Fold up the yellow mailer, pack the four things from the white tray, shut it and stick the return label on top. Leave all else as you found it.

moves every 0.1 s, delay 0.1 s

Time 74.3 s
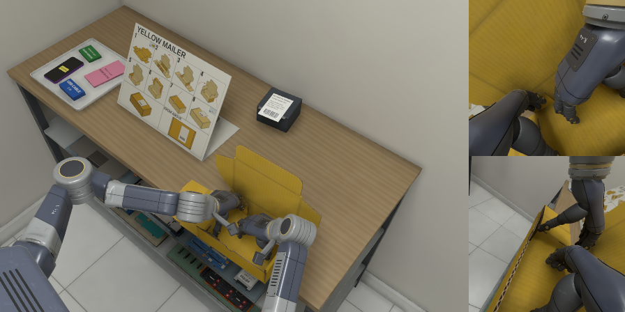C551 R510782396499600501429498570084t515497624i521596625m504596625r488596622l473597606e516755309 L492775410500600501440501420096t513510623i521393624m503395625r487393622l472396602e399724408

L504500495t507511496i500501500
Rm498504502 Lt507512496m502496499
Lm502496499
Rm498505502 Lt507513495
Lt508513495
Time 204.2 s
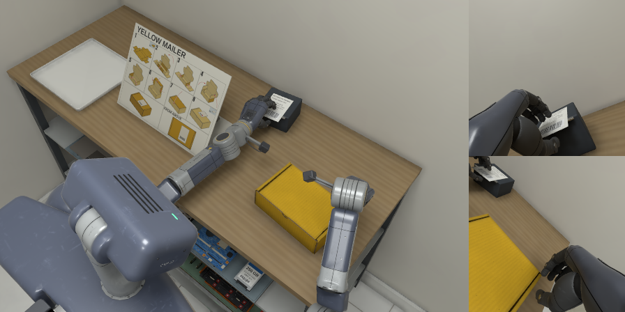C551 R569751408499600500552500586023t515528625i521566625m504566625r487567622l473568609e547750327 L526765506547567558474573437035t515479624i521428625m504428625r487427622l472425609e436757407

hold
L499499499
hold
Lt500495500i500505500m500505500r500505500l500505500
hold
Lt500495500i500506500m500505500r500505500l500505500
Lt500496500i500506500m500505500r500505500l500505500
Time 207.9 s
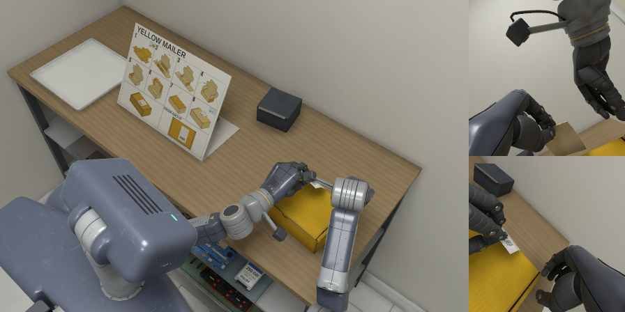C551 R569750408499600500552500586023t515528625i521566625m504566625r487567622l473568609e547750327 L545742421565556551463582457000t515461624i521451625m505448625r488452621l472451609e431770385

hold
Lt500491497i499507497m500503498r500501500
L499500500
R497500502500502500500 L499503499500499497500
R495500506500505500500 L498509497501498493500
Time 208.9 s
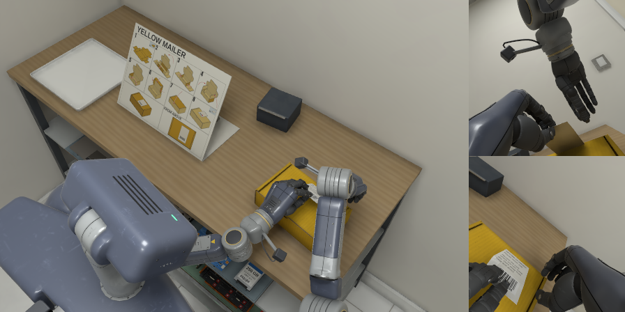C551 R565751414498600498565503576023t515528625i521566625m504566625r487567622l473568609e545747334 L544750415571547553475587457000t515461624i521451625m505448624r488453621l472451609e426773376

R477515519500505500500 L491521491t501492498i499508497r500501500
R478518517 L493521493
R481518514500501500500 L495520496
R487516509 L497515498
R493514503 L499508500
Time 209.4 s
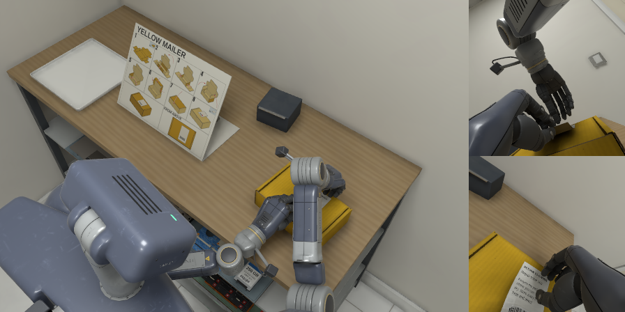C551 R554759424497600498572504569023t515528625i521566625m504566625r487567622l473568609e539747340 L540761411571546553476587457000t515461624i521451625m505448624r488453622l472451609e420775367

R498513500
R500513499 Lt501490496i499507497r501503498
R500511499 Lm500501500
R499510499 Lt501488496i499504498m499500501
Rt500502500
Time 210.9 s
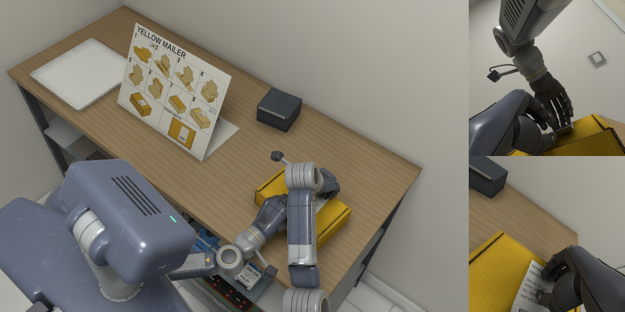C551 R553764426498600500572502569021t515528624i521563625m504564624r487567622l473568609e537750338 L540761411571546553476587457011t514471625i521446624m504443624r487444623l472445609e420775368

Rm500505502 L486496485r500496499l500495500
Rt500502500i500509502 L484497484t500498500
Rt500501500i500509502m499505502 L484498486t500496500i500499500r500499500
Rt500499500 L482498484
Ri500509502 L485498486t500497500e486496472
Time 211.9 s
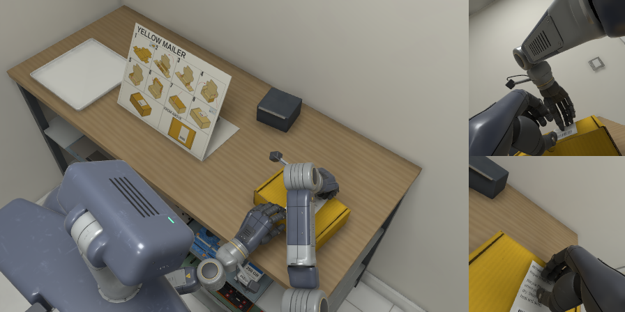C551 R552764426498600500572501570020t515529624i521563625m504565625r487567622l473568609e537750338 L529758400571546553476587457017t515469624i521437625m504437625r488436622l472435609e410773350

Rt500497501 L500501501
Ri501513502 L501502502
L502502502
hold
Ri500513502
Ri500513502
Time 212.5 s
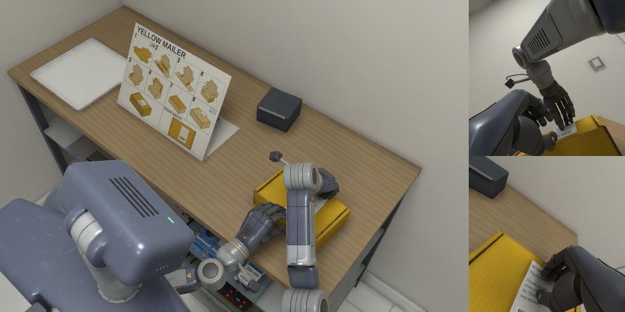C551 R552764426498600500572501570022t515528624i521564625m504566625r487567622l473568609e537750338 L529759401571546553476587457017t515469624i521437625m504437625r488436622l472435609e411774351

L500500501
Rt499497500i500514502 L492498508499501504500
L481496516498501510500
R498512496497500502500 L477493518498501511500
R494511493496500503500t500499500 L478492517499502510500
R491511491495501503500t500501500 L480493516499502510500
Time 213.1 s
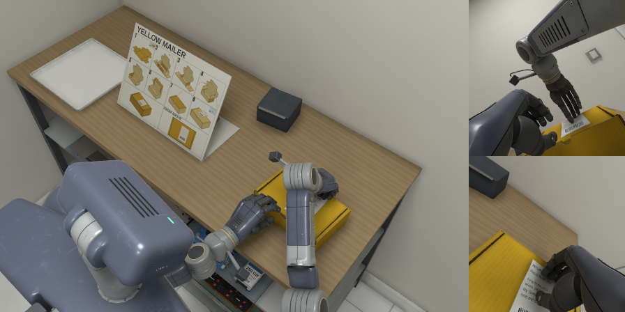C551 R552764425498600500572502570028t514526624i521568626m504569626r487567622l473568609e537750338 L521757406565556551465582455017t515469624i521437625m504437625r488436622l472435609e409771342

R489511489495501504500t500502500 L480493517498501510500
R487511487495500504500i500504500m500499501 L479493520497501511500
R486511486495500504500i501498500m500497500e499504495 L478493522497502512500
R484511485494500505500i500490500m500496500 L478493527495503513500
R482511482493499506500i500483499m500496499 L478492536493503514500
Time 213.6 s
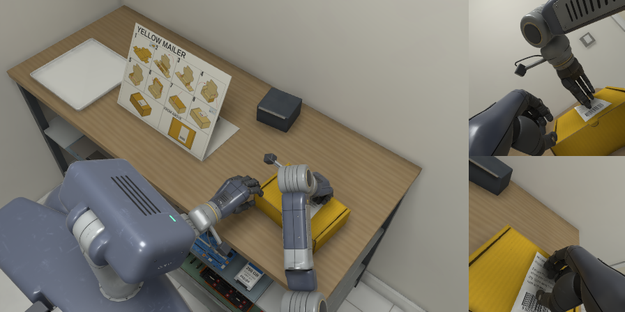C551 R547764421495600497573505569035t515527624i521586627m504569627r487567622l473568609e536751337 L509754418554571546448571453017t515469624i521437625m504437625r488436622l472435609e407772346

R481512481493499506500i500479498 L480491542491504514500
R481512481493499505500i500478497m500497499 L481492545490504513500
R480512481492499506500i499478497m500499499 L482492546490503513500
R480511481492500506500i499481497 L482492546490503513500
R486507486495500504500i499492498 L483492542490503512500
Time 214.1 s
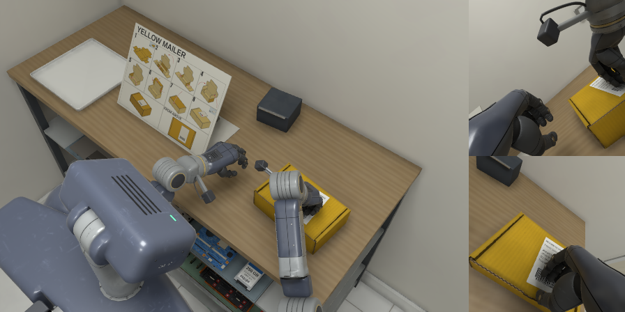C551 R538765412489599491571514568020t515528624i521561624m504563624r487567622l473568609e534754335 L498750441537588529430547446017t515469624i521437625m504437625r488436622l472435609e425774370

R492505491m500504502 L485494537491502511500
R496505495i500503501m500505503 L489496524494501508500
Ri500508502m500505503 L495497509
Ri500509502m500505504
Ri501509502m500506504 L500500499
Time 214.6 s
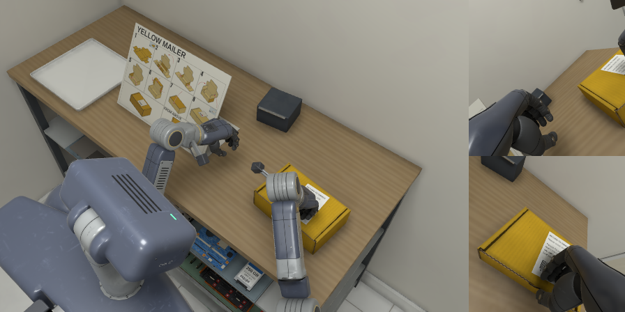C551 R536765410487599489571517568019t515528624i521559623m504564623r487566622l473568609e533755335 L492748454525595518423530444017t515469624i521437625m504437625r488436622l472435609e433767392

Ri501509502m500506504l500501500 Lt500501500i500499500m500498500r500499500l500499500
R498497497t500491500i501518502m500515503r500509500l500509500 Lt500510500i500490500m500490500r500490500l500490500
R498483495t500483500i500529500m500522502r500515500l500515500 Lt500518500i500482500m500483500r500486500l501484500
R503473489502499498500t500482500i500530499m500528500l500515500 Lt500520500i500480500m501485500r500481500l500484500
R510471478507497494500i500510499m500512498r500511500 Lm500487500l501490500
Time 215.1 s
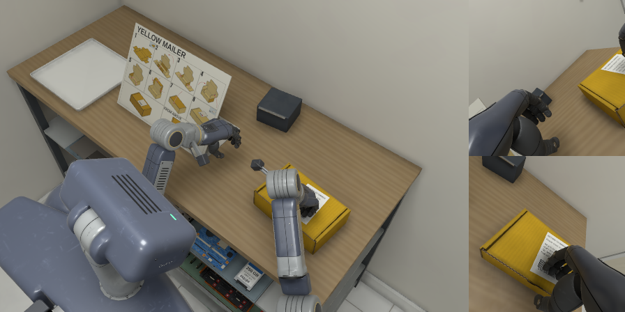C551 R535760409487598488571518568052t515516625i521584625m504582627r487578622l473580609e534754336 L492748455525595518423530444043t515482624i521423625m504424626r488425622l472422610e433767392

R516478470510497492500i500497501m500500499 Lr500492500
R520486466511497490500i500493501l500502500 Li500499500m500496500l500497500
R522490466511496490500i500496500m500496500l500502500e503519462 Ll500497500
R522491467512496490500e498520459
R521492467512496489500e490521458
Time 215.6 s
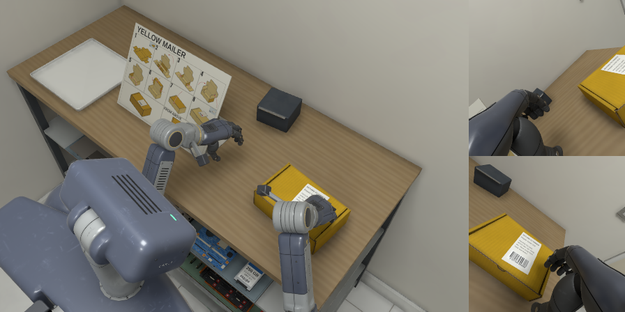C551 R546751394504600507567492574064t514508625i521586625m504586626r487586622l473588609e536760323 L492748454525595518423531444062t515492624i521415625m504415625r488414622l472412610e433767392

R521492466511496489500
R521492466511496489500
R521492467512496489500
R520493469511496490500
R517494473510497492500
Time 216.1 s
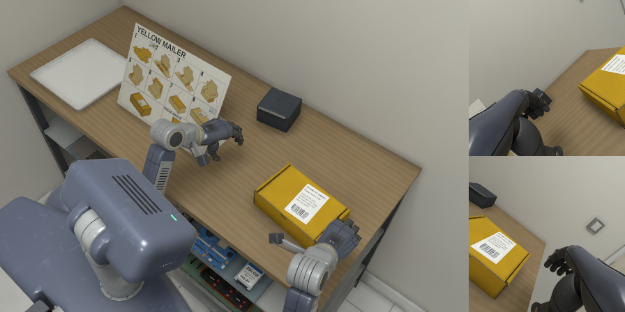C551 R558746377522593530557462573063t514508625i521586625m504586625r487586622l473588609e524771301 L492748454525595518423531444062t515492624i521415625m504415625r488414622l473412610e433767392

R511496482507499494500
R505498492
hold
hold
hold
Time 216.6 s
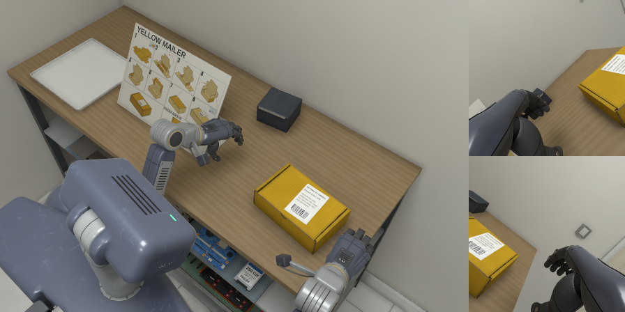C551 R563744371528588538553453571063t514508625i521586625m504586625r487586622l473588609e512774294 L492748454525595518423531444062t515492624i521415625m504415625r488414622l473412610e433767392

hold
L499499498
R498500499 L498499498
L498499498
hold
hold
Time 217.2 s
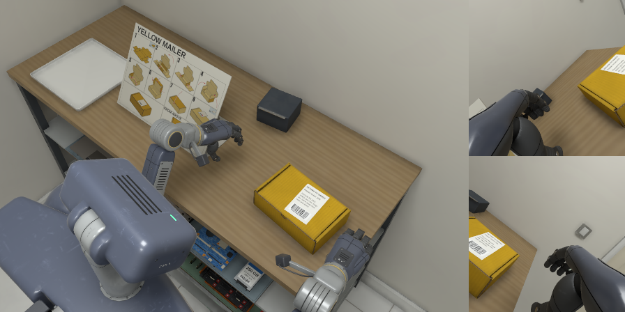C551 R563745371528588538553453571063t514508625i521586625m504586625r487586622l473588609e512774294 L492748454525595518423531444062t515492624i521415625m504415625r488414622l473412610e433767392

L500499499
hold
hold
hold
hold
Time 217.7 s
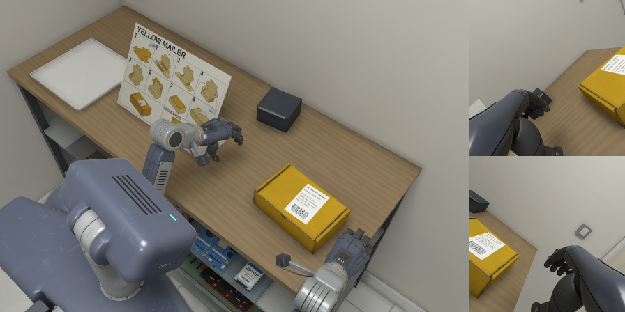C551 R563745371528588538553453571063t514508625i521586625m504586625r487586622l473588609e512774294 L492748454525595518423531444062t515492624i521415625m504415625r488414622l473412610e433767392

hold
hold
hold
hold
hold
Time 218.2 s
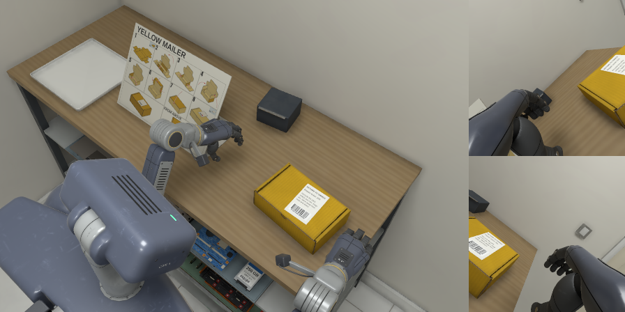C551 R563745371528588538553453571063t514508625i521586625m504586625r487586622l473588609e512774294 L492748454525595518423531444062t515492624i521415625m504415625r488414622l473412610e433767392

done
